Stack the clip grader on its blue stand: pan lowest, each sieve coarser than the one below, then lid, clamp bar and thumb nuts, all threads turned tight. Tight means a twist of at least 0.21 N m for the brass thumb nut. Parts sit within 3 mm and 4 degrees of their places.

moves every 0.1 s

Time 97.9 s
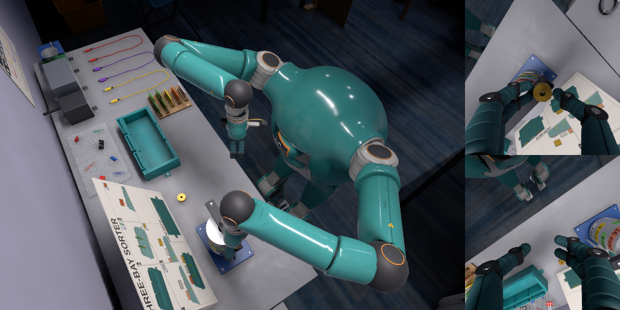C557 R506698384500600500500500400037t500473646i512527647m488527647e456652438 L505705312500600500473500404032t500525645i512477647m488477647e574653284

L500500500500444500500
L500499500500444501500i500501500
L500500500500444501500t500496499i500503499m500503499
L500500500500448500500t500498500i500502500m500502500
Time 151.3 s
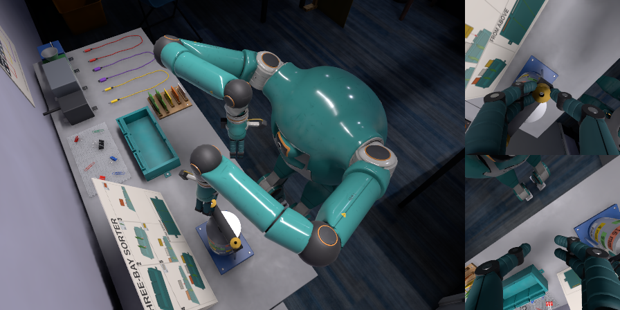C557 R506698384500600500500500400037t500473646i512527647m488527647e456652438 L488706341500600500552500585020t500519644i512483645m488482646e547661297

L501499499499554500500
L501499499500552499500
L501499499500541499500e499503500
L500499499500528500500
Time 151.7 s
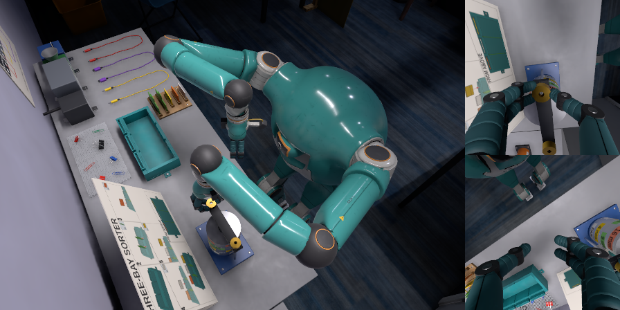C557 R506698384500600500500500400037t500473646i512527647m488527647e456652438 L488706341500600500595500531019t500519644i512482646m488483646e547664297

L500499500500518500500
L500499500500512500500i500522491
hold
hold
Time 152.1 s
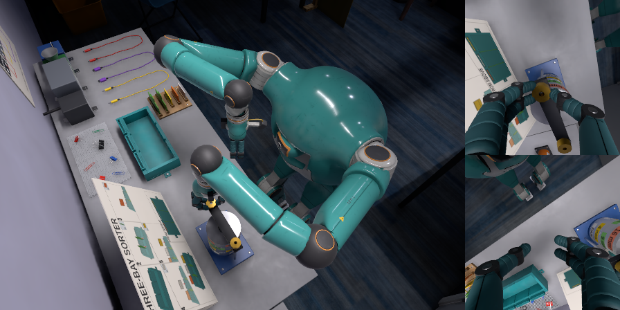C557 R506698384500600500500500400037t500473646i512527647m488527647e456652438 L488706341500600500599500513019t500519644i512482646m488483646e547664297

L500500500500501500500
hold
Lt500479491i500517494m500516494
L500499500t500493497i500506498m500505498
L500498500t500501500i500499500m500499500
Lt500502500i500498500m500498500
Lt500503500i500497500m500497500
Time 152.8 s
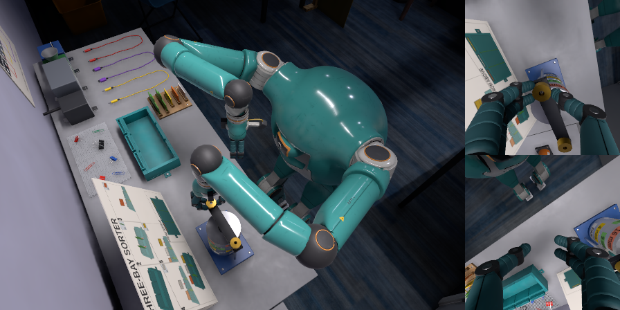C557 R506698384500600500500500400037t500473646i512527647m488527647e456652438 L488705341500600500599500512025t500522645i512479646m488481646e547664297

Lt500503500i500497500m500497500
Lm500497500
Lt500501500i500498500m500497500
L500498500t500504500i500496500m500495500
L500489500t500512500i500487500m500487500e501487502
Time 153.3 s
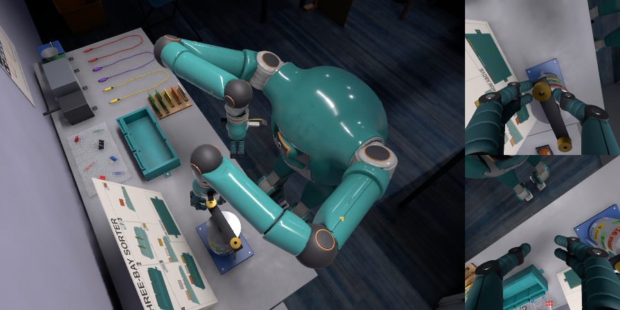C557 R506698384500600500500500400037t500473646i512527647m488527647e456652438 L488705341500600500599500512032t500525645i512476646m488476646e547664297

L501478500t500514500i500486500m500486500e504476505
L508469496500497500500e512471501
L518468490500493500500e519472496
L529475483500489500500e530479486
